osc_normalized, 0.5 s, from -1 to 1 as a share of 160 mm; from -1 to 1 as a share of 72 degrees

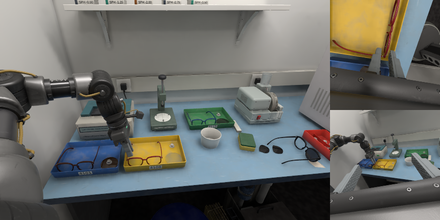R 414 -107 393, 35 93 -7, 93 -36 -1, 110. L 435 488 81, 10 -24 -97, -71 -70 10, 17. Camera 120 57 568, 67 54 -50, 63 -78 0

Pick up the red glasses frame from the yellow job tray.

[0.000, 0.000, 0.000, 0.000, 0.000, 0.000, -1.00, 0.025, -0.093, -0.238, 0.001, 0.001, -0.007, 0.68]
